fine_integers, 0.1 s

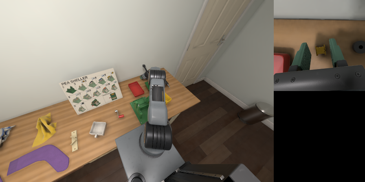R 673 -294 45, 64 12 -76, 19 -98 0, 42. Base. Camera 7 131 756, 56 -29 -78, -46 -89 0
67289,-29389,4529,-28737,-2681,-10553,4223,0,0,0

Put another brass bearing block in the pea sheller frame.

67312,-29405,3153,-28747,-2718,-10548,4223,20,0,6
